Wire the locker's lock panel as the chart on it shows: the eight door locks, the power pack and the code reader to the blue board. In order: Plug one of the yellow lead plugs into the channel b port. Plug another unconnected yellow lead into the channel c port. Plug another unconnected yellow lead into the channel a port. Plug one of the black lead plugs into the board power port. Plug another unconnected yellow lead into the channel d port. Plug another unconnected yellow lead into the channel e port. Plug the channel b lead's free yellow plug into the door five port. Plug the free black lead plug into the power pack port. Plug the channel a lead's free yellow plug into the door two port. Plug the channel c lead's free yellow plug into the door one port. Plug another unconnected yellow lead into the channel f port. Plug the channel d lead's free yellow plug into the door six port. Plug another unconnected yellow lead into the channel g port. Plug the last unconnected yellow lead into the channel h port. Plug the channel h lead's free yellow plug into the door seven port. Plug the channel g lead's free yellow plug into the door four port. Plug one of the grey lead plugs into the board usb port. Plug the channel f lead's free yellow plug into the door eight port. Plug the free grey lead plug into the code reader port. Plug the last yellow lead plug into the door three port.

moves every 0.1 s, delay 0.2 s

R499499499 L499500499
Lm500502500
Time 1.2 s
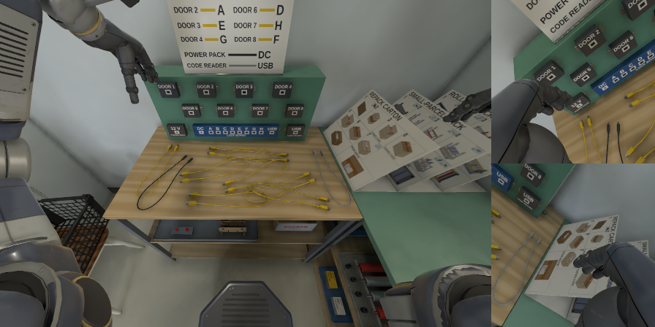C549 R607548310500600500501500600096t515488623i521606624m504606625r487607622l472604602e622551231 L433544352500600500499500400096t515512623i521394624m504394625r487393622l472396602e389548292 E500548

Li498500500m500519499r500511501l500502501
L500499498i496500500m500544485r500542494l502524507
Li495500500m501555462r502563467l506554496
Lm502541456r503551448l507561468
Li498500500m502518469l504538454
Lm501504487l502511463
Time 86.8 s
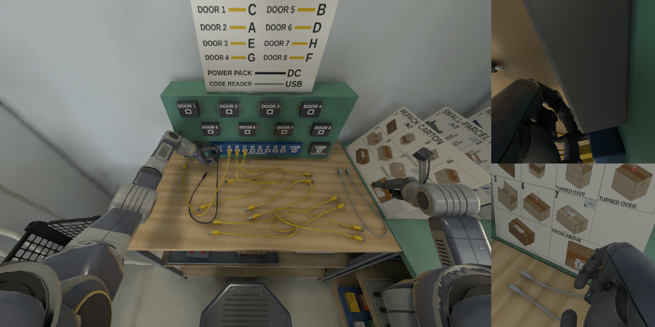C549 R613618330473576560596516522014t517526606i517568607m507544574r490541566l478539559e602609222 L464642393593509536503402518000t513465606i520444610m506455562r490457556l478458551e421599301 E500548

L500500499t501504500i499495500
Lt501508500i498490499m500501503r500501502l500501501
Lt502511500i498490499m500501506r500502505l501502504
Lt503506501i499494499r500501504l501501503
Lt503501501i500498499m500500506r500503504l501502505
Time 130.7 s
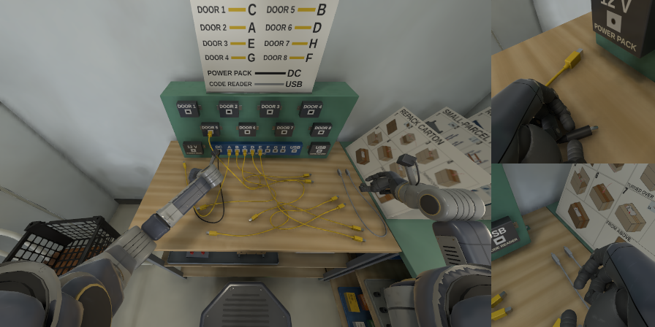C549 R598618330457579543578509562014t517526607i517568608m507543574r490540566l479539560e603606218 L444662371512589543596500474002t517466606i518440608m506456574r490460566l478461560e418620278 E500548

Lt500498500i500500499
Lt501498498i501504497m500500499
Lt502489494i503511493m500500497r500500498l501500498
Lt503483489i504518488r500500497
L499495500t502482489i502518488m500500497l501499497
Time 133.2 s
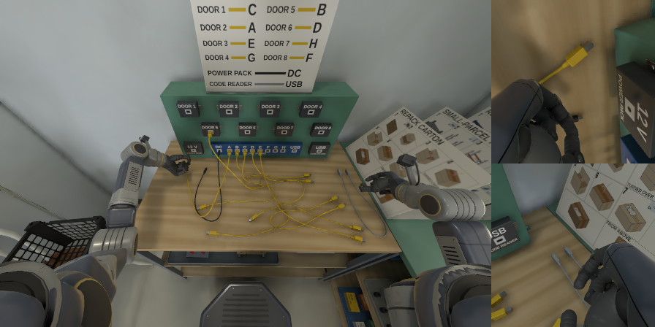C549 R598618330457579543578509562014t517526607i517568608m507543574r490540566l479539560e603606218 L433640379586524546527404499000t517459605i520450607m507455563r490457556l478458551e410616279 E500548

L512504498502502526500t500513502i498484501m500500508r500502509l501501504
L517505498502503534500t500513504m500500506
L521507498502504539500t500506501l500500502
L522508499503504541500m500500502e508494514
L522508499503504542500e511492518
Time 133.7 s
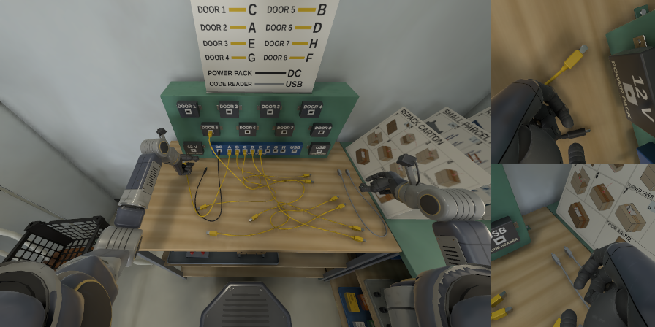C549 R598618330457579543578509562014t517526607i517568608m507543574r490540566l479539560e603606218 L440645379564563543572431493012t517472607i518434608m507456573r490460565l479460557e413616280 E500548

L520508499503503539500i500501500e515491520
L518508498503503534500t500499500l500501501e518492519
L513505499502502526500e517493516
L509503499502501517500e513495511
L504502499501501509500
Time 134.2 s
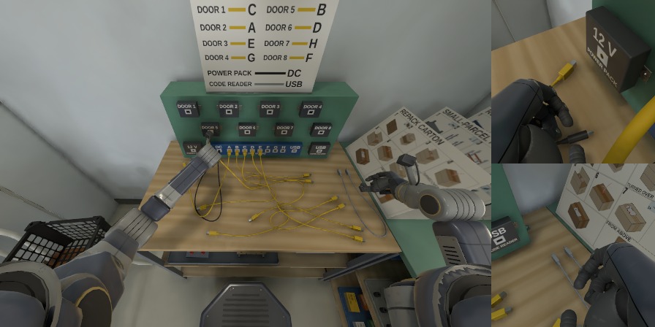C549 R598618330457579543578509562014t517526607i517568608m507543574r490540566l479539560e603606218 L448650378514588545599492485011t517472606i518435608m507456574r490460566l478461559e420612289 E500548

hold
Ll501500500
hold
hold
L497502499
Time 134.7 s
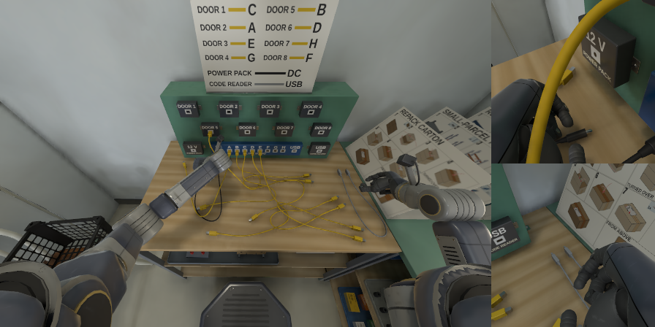C549 R598618330457579543578509562014t517526607i517568608m507543574r490540566l479539560e603606218 L449651378507589545599500484010t517471606i518435608m507456574r490460566l479461559e422611291 E500548

L494505499
L491510499
L489514500499500500500
L491516500
L494516499
L498512499
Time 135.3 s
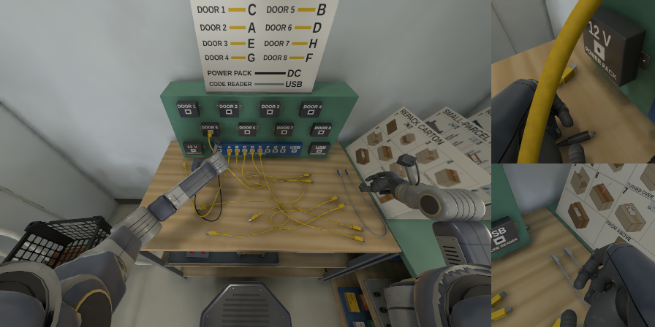C549 R598618330457579543578509562014t517526607i517568608m507543574r490540566l479539560e603606218 L445657379507589544599500484010t517471606i518435608m507456574r490460566l479461559e421613289 E500548

L499507499t500499500i500502500
L500504499t500495500i500505500
L499502499
Li500505500
L499500499i501505500
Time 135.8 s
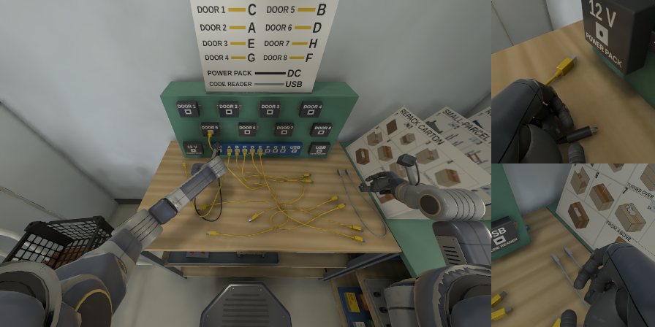C549 R598618330457579543578509562014t517526607i517568608m507543574r490540566l479539560e603606218 L444662379507589544599500484006t517469606i518438608m507456574r490460566l479461559e422614288 E500548

Lt500499500i501505500
Lt500498500i501505500
Lt500499500i499500500
Lt501496497i501504497m500500499
Lt501489493i502511492m500500497r500500497l500500498
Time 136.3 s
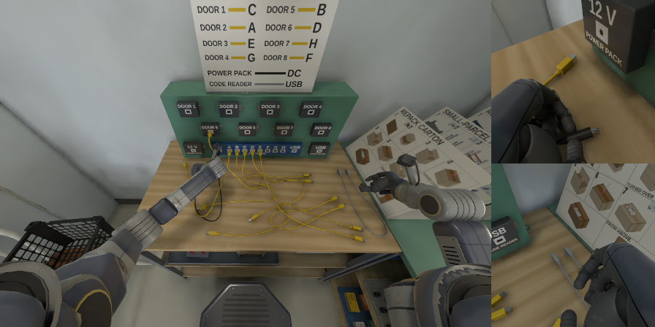C549 R598618330457579543578509562014t517526607i517568608m507543574r490540566l479539560e603606218 L444662379507589544599500484001t517466607i519444608m507456574r490460566l479461559e422614288 E500548

L500496499t502483489i504517488
L499491499t501485491i503515490m500500497r500500497l501500497
L498485499500499498500t501489494i503512493m500500497r500500497
L497480499500499495500t500492495i502509495m500500497r500500497l501499498e492495502
L494479499499499488500m500500497r500500497l500500498
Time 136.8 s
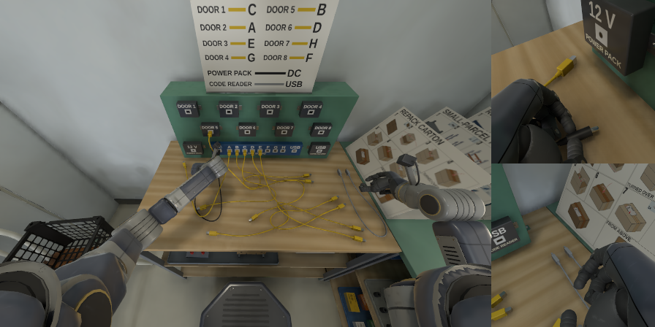C549 R598618330457579543578509562014t517526607i517568608m507543574r490540566l479539560e603606218 L444659378508589544599499484001t518465606i519443607m507456571r490460563l479461557e421614288 E500548

L491479499499498481500m500500497r500500497l500500498
L488482499498496474500
L486487499498496469500m500500497r500499497l500499498
L485489499498496466500t500491495m500500497l500499498e487504486
L485490498498495464500e488503488
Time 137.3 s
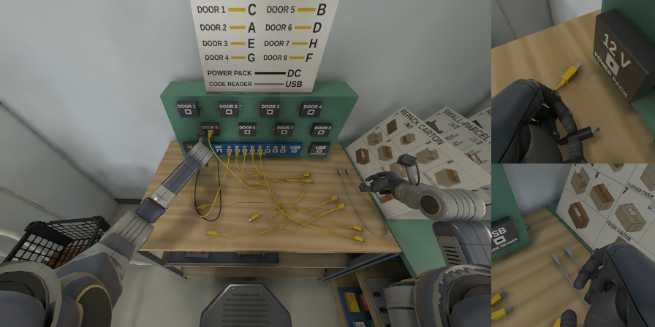C549 R598618330457579543578509562014t517526607i517568608m507543574r490540566l479539560e603606218 L441649378535583543593466490001t518465606i519444608m507456566r491460559l479460554e415614284 E500548

L485491498498495464500t500490495i501510494m500499498r499499499l500499499
L486492498497496464500t501488493i502512492
L487493500498496466500t501487493i502513492r499499499l500499499
L488494502499496469500t501491495i502510494r500499499l500499499
L492498505499497475500t501489494i502511493r500498499
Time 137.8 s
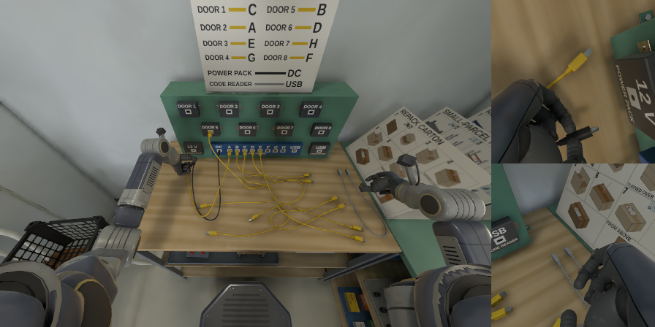C549 R598618330457579543578509562014t517526607i517568608m507543574r490540566l479539560e603606218 L435643378577546545551414500001t518465606i519444608m507455563r490459557l478459551e411616279 E500548

L495500508499498482500t501491495i502509494
L497503509499499489500t501492496i502509495
L498503508
L500502504500500499500
hold
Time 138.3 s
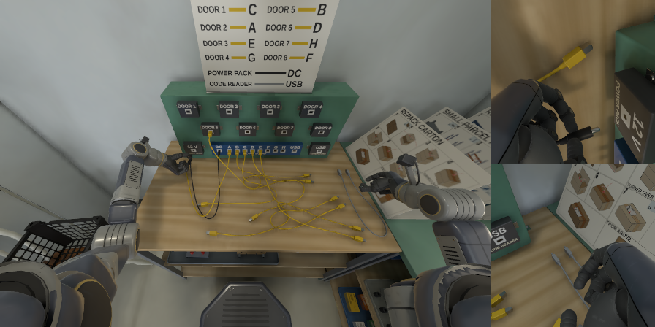C549 R598618330457579543578509562014t517526607i517568608m507543574r490540566l479539560e603606218 L432642383586517548517402503001t518465606i520444608m507455563r490457556l478458551e411613282 E500548

L500500499
hold
hold
hold
L499500503500503500500
L499499507501506500500
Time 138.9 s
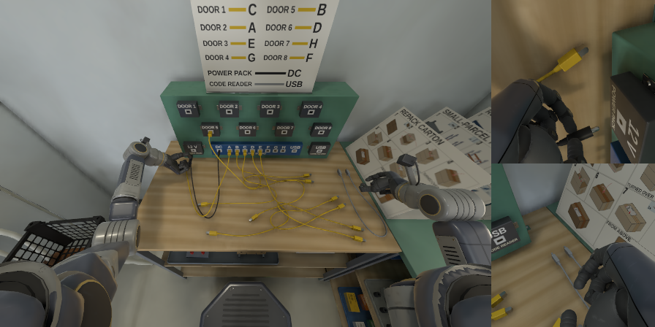C549 R598618330457579543578509562014t517526607i517568608m507543574r490540566l479539560e603606218 L432642383586516548517402503001t518465606i519444608m507455563r490457556l478458551e411613283 E500548

L498499509501507500500
L499500508501506501500
L499499505500504501500
L500499501500501500500
hold
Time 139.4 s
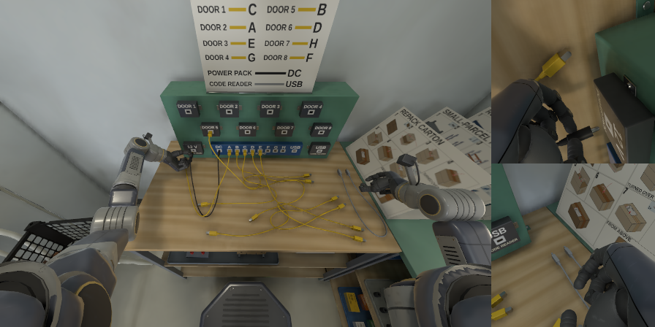C549 R598618330457579543578509562014t517526607i517568608m507543574r490540566l479539560e603606218 L432642388591516539518402500001t518465606i519444608m507455563r490457556l478458551e411605291 E500548

hold
hold
L500499501
L500499503500501500500
L500499505
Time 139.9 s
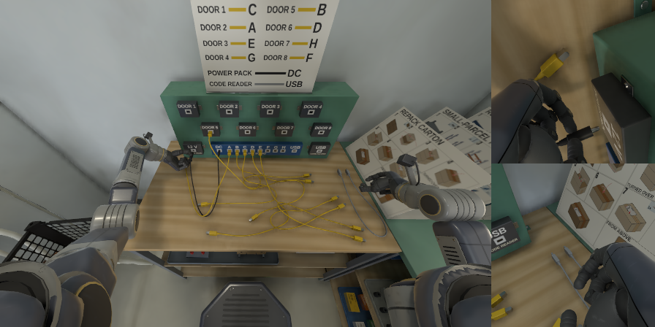C549 R598618330457579543578509562014t517526607i517568608m507543574r490540566l479539560e603606218 L432642388591516539518402500001t518465606i519444608m507455563r490457556l478458551e411605291 E500548

L500499506
L500499505
L499498503
Lt501489494i501511493
Lt502487493i502513492
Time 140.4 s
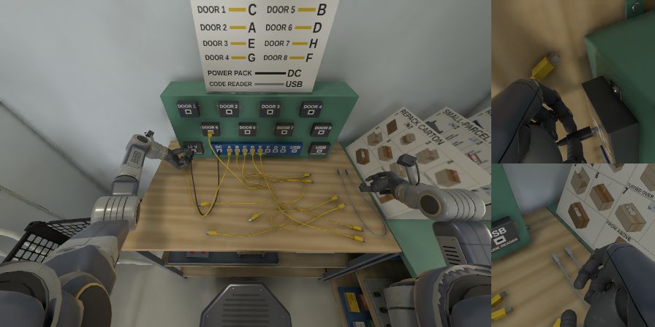C549 R598618330457579543578509562014t517526607i517568608m507543574r490540566l479539560e603606218 L432642391591516538518402500001t518465606i519444608m507455563r490457556l478458551e412601295 E500548

L500499501t502485491i502515490
Lt502483490i503516489
Lt503480487i504519486
L499498502
L499497504t504478486i505521485
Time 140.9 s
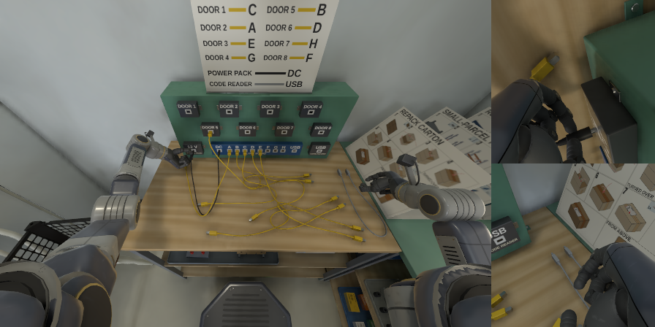C549 R598618330457579543578509562014t517526607i517568608m507543574r490540566l479539560e603606218 L432642391591516538518402500001t517465606i519444608m507455563r490457556l478458551e412601295 E500548

L500497507500500500500
L500497508
L500497509
L500497509t505480488
L500496509
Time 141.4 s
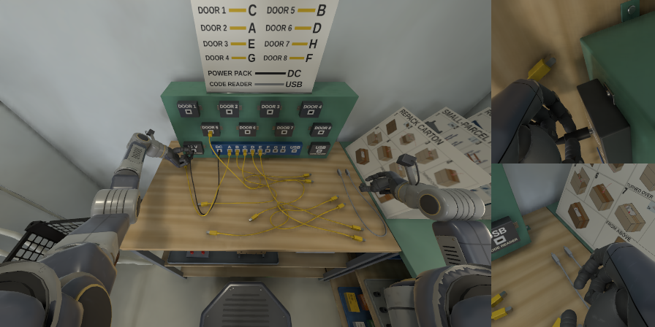C548 R598618331457579543578509562014t517526607i517568608m507543574r490540566l479539560e603606219 L432642394591516538517402500000t515464605i518443609m507455563r490457556l478458551e413597299 E500548

L500496507
L499497507
hold
L499498504
L499498502
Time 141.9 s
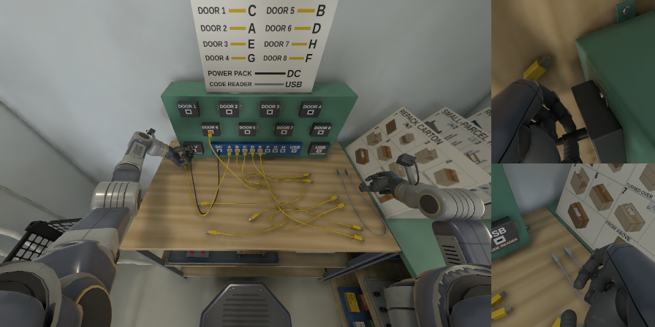C548 R598618331457579544578509562014t517526607i517568608m507543574r490540566l479539560e603606220 L432642395591516538517402501000t514464605i518443609m507455563r490457556l478458551e413594302 E500548

L499498501
hold
hold
hold
L500499500t503489494i503512493
L500499499t499500500i500501500
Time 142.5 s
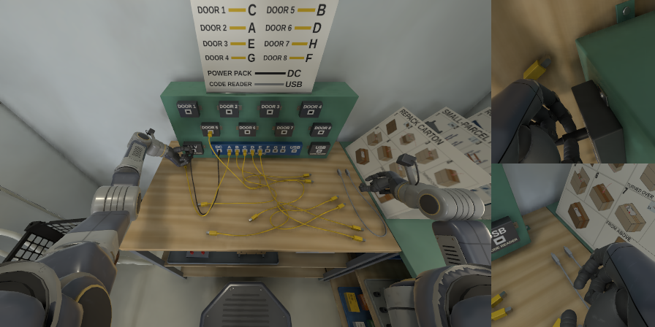C549 R598618331457579543578509562014t517526607i517568608m507543574r490540566l479539560e603606219 L432642394591516538517402501000t514464605i518444609m507455563r490457556l478458551e413596299 E500548

Lt500502500i500499500
L500498499t500503501i500497500
Lt500504500i499496500
L500499498t501508500i499490499m500501503r500501502l500501501
Lt502507501i499490499m500501506r500504504l501503503
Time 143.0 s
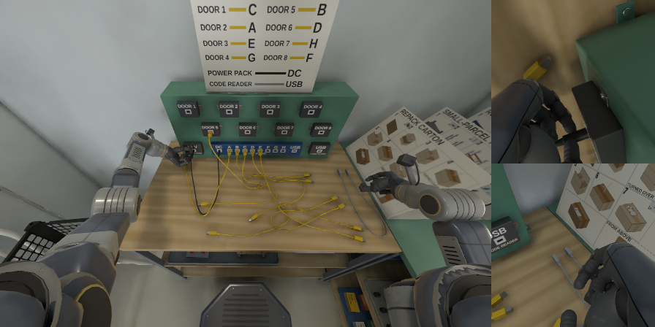C549 R598618330457579543578509562014t517526607i517568608m507543574r490540566l479539560e603606218 L432642393591516538517402500003t514467606i518441609m507455563r490457556l478458551e413597298 E500548

Lt502504501i499493499r500501505l500501504
Li500498500m500500506r500501503l500501503
L500500498t501500500m500500506r500500506l501501506
Li500501500
Lr500500504
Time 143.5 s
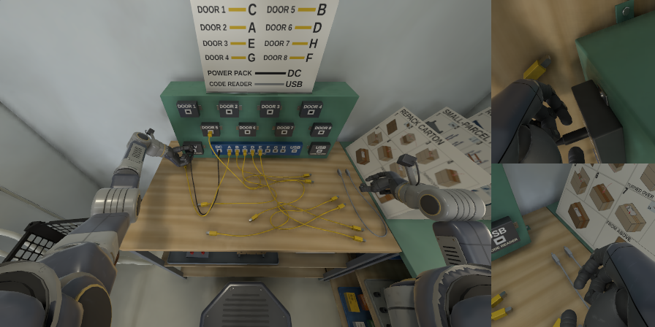C549 R598618330457579543578509562014t517526607i517568608m507543574r490540566l479539560e603606218 L432642393591516538518402500015t516474607i517432608m507456570r490459560l478460555e413597298 E500548

Lr500500502
hold
R500497498500503500500 L498498496
R502494496500508500500 L494498492
R504489493500515501500 L489496486501500502500
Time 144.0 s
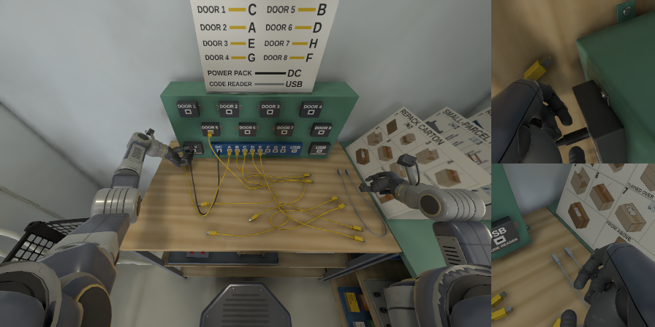C549 R598618330458579544579509560014t517526607i517568608m507543574r490540566l479539560e603606218 L432642393591516538518402500014t517474607i517432608m507456574r490460566l479461559e412598297 E500548

R507483488500523503500 L485491478504499506500e485524473
R511483484500527506500 L483486473507499510500
R513490482500526508500e500503506 L485482472509499514500
R515496483500524510500 L487480473511499516500
R516500483501522511500e488514506 L489478472512499519500
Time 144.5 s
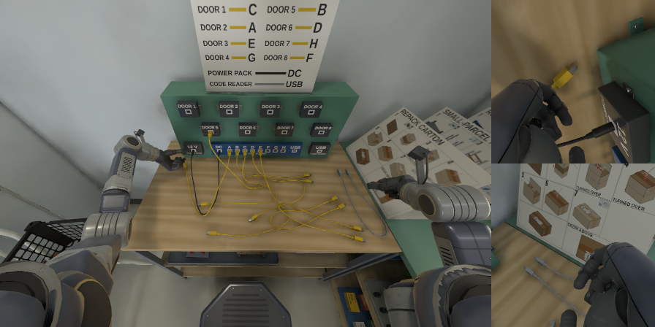C549 R605611323474576560596518519014t517526607i517568608m507543574r490540566l479539560e602609221 L423636380586528543536407490014t517474607i517432608m507456574r490460566l479461559e406610282 E500548

R514507484502518511500e476524506 L489473470515499524500
R513513484502516511500e471527504 L489470469518499527500
R512514486502513510500e471524505 L489467465520498531500
R509513489502509508500e472520505 L488463461523497536500
R505511493501505506500e478515505 L487463460523498536500
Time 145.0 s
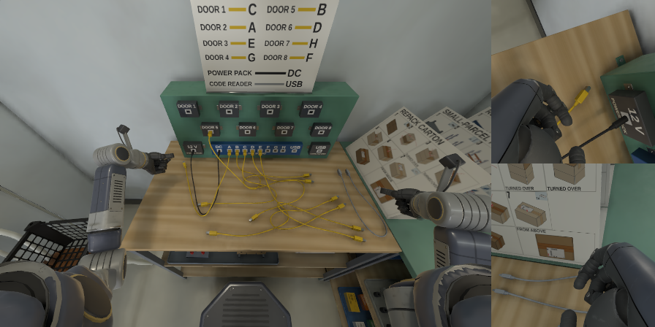C549 R612615316479569569593536492014t517526607i517568608m507543574r490540566l479539560e589620223 L416623365567549556572438469014t517474607i517432608m507456574r490460566l479461559e408623261 E500548

R503506497e490507503 L489466463521498533500
Re498502501 L491473470518498528500
L493481479512498520500
L495489488507499511500
L498496495503500505500
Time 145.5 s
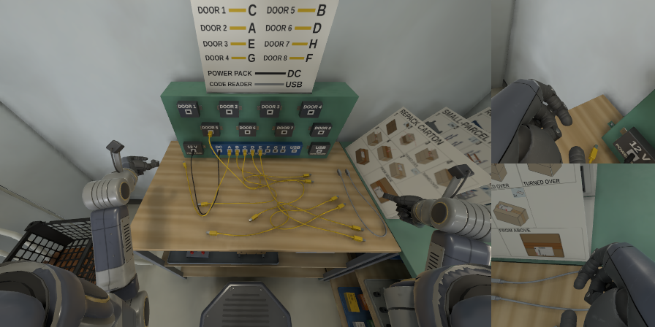C549 R613618315478567571590541488014t517526607i517568608m507543574r490540566l479539560e583624225 L409606348533553578592500461014t517474607i517432608m507456574r490460566l479461559e428634242 E500548

hold
hold
R499499498
R499499498501500500500
hold
L500500500
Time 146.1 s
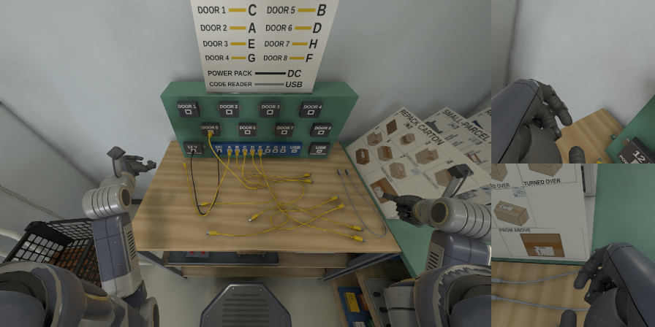C549 R613618315479567571590541488014t517526607i517568608m507543574r490540566l479539560e583624225 L409606348531553579592503461014t517474607i517432608m507456574r490460566l479461559e431634240 E500548

L500501501
hold
hold
hold
B500502504
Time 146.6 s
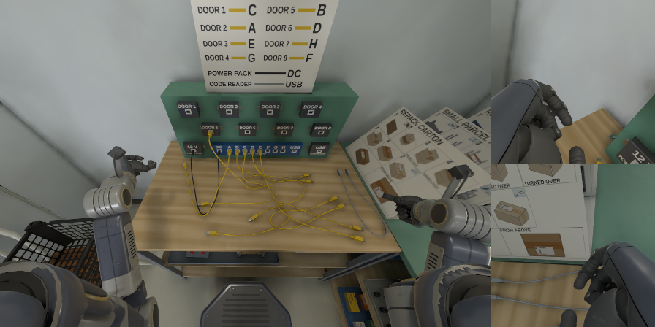C549 R613618315478567571590541489014t517526607i517568608m507543574r490540566l479539560e583625224 L409606348531553579592503461014t517474607i517432608m507456574r490460566l479461559e431634240 E500548

B500509516
B499518534
B498525549
B498530558
B498531559
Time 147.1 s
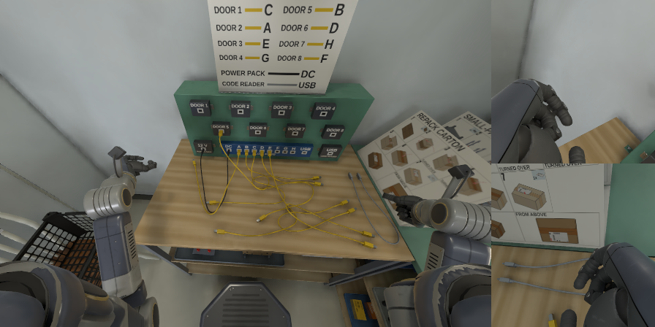C549 R612618315478567571590541489014t517526607i517568608m507543574r490540566l479539560e581624224 L408606348531553579592503462014t517474607i517432608m507456574r490460566l479461559e429634240 E500548

B498527552
L503498498 B499519538
B499510520
B501505511
B504509519
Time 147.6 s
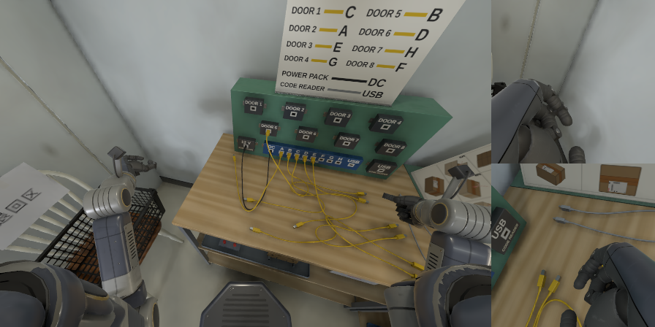C549 R614618315479567571591541488014t517526607i517568608m507543574r490540566l479539560e584625224 L409607348532553579592503461014t517474607i517432608m507456574r490460566l479461559e432634241 E500548

B507517537
L494502501500500499500 B508525551
B509529558
B510528558
B509524550
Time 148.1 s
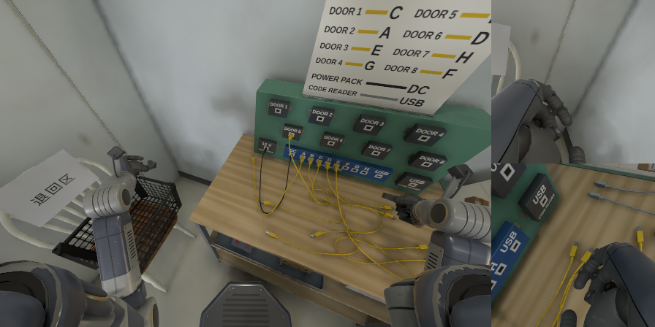C549 R613618315479567571591541489014t517526607i517568608m507543574r490540566l479539560e585624221 L408607348532553579592503461014t517474607i517432608m507456574r490460566l479461559e433634241 E500548

B506517536
B503508518
hold
hold
R502500500500500500500
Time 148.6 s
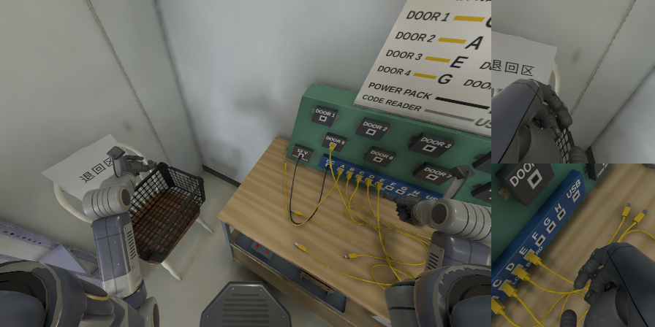C549 R613618315479567571591541489014t517526607i517568608m507543574r490540566l479539560e583625224 L409606348532552579592503461014t517474607i517432608m507456574r490460566l479461559e432634240 E500548

hold
hold
R498499499
hold
hold
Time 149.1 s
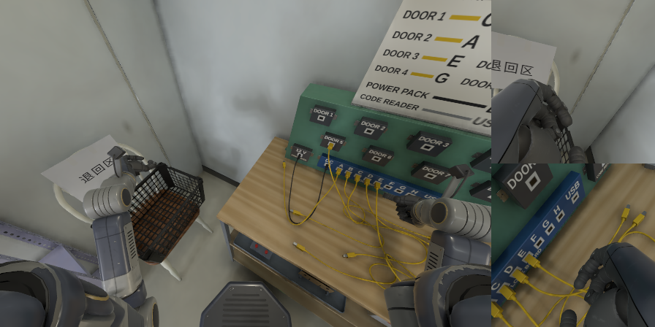C549 R613618315479567571591541488014t517526607i517568608m507543574r490540566l479539560e583624224 L409606348532553579592503461014t517474607i517432608m507456574r490460566l479461559e431634240 E500548

hold
hold
E488500
E462500
E429500
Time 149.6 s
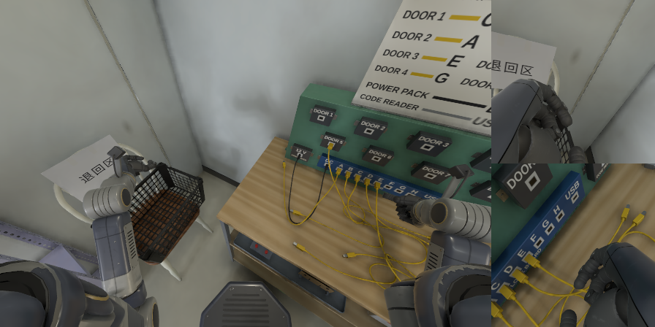C549 R611618318477567571591541491014t517526607i517568608m507543574r490540566l479539560e583624227 L405606346529553580593503464014t517474607i517432608m507456574r490460566l479461559e430634239 E499548

E401500
E388500
E393500
E417500
hold
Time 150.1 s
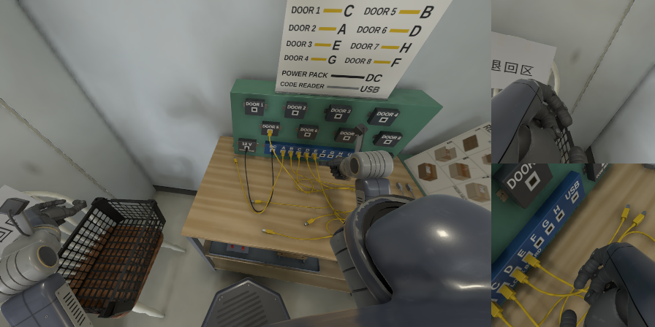C549 R550618364445567549583541538014t517526607i517568608m507543574r490540566l479539560e571624271 L358606285485553584599503515014t517474607i517432608m507456574r490460566l479461559e433634205 E469548

hold
hold
hold
hold
hold
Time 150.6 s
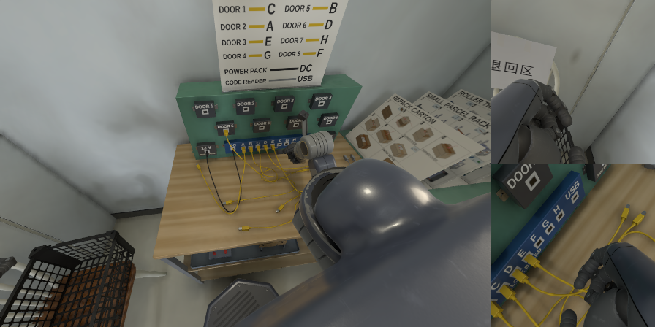C549 R533618370439567543578541547014t517526607i517568608m507543574r490540566l479539560e566624280 L352606269476553582596503527014t517474607i517432608m507456574r490460566l479461559e436634198 E462548

hold
R493501499500500499500t500501499i500498499e492504503
R484503498500500497500t500505498i501495498m500500499r500500499l500500498e483508505
R471506497501499496500t500503499i500497499m499500500r499500500l500500499e475511507
R459509496501499494500t501507498i501494498m500500498r500501498l500500498e477509509
R449512493501500492500t500499501i500501501m500500501r500500501l500500501e484504515
R443513490501499491500e487499521
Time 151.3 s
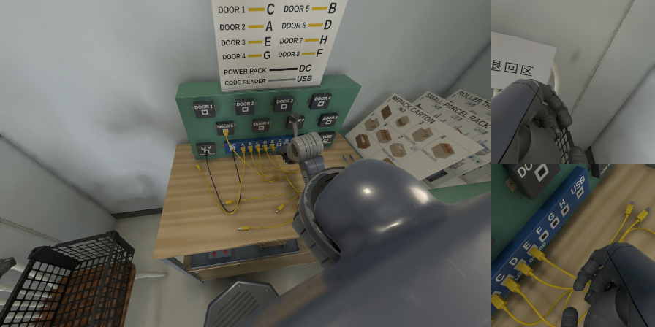C549 R521621369443570542580536548008t517530605i518564607m506543573r490540565l479539559e557628283 L352606269476553582596503527014t517474607i517432608m507456574r490460566l479461559e436634198 E462548

R441514488501499491500e486496529
R441514488501499491500e482493535
R440514488501499491500e476491540
R439514489501499491500e467488542
R439514493501498491500e459486541
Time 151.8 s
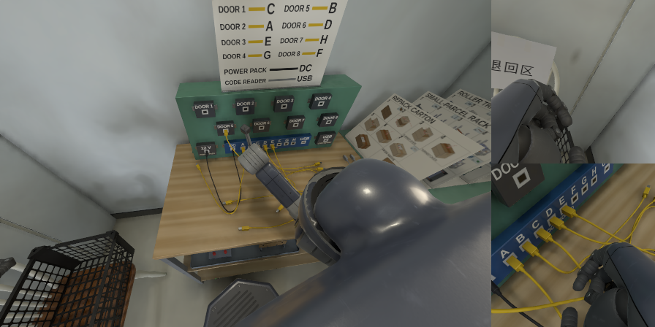C549 R492629364455578543584522550010t517529606i518565608m506543574r490540566l478539560e547626300 L353606269476553582596503527014t517474607i517432608m507456574r490460566l479461559e437634198 E462548

R439513497501498491500e453484536
R439513503500498492500e448480530
R440513509500498492500e445477524
R443512516501498492500e445475518
R446512522501498493500e445473512
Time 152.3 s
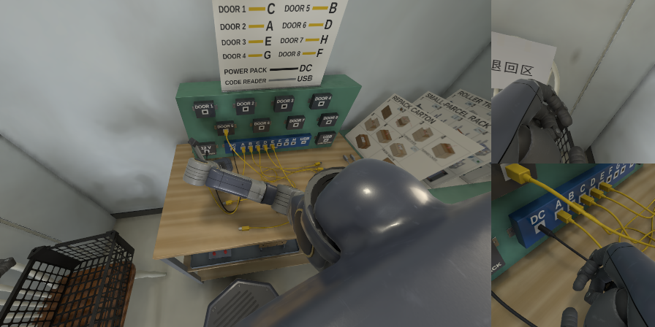C549 R456638364470585543586504551011t517529606i518565608m506543574r490540566l478539560e521616318 L353606268476553582596503527014t517474607i517432608m507456574r490460566l479461559e437634198 E462548

R453513526500498494500e449473506
R461515527500498495500e454474500
R473516523500499497500
R485517519500499498500
R496515513
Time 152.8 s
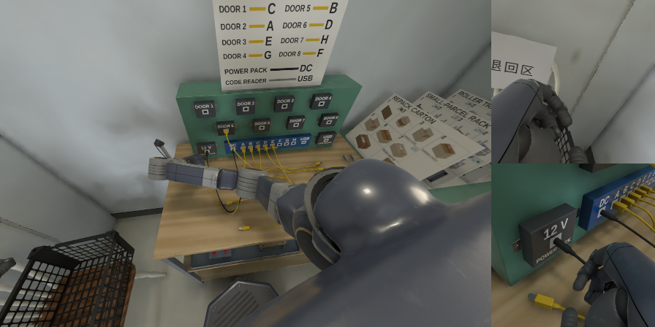C549 R434645377479587544585494553011t517529606i518565608m506543574r490540566l478539560e495602321 L353606268476553582596503527014t517474607i517432608m507456574r490460566l479461559e437634198 E462548

R502512507500499500500
R504507502
hold
R502500500
hold
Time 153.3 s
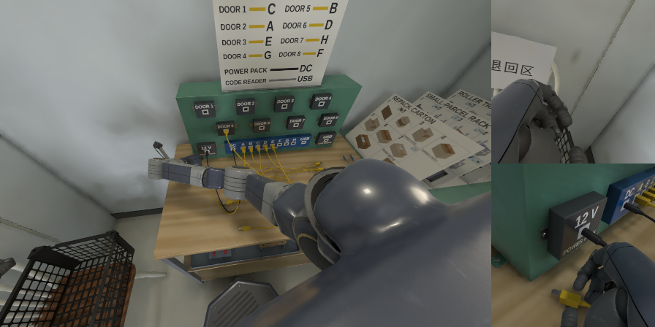C549 R431651381480588544584492553011t517529606i518565608m506543574r490540566l478539560e492601319 L353606268476552582596503527014t517474607i517432608m507456574r490460566l479461559e437634198 E462548

hold
hold
hold
R502499501
hold
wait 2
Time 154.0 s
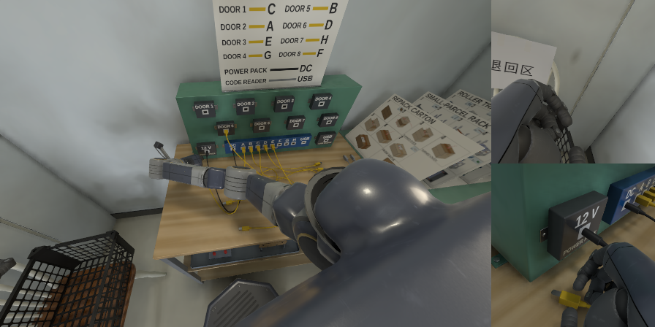C549 R432651382480588544584492553011t517529606i518565608m506543574r490540566l478539560e492601319 L353606268476552582596503527014t517474607i517432608m507456574r490460566l479461559e437634198 E462548

R504502501499500501500
R508506503497500502500
R511511505496500503500
R511514505496500504500
R509515503497500503500
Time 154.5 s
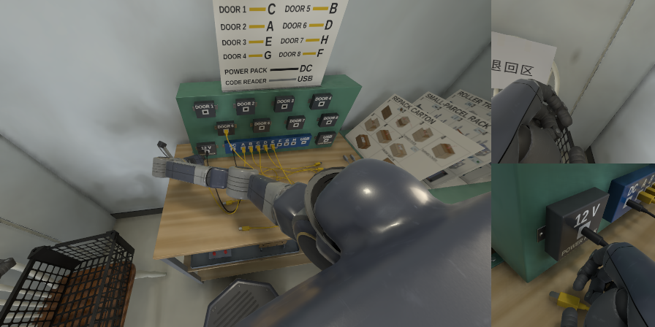C549 R434654383478589541584496553011t517529606i518565608m506543574r490540566l478539560e495602320 L353606268476552582596503527014t517474607i517432608m507456574r490460566l479461559e437634198 E462548

R504514501
R502511500499500501500
R501507499t500504500i500496500
R502504500t500505500i500495500
hold
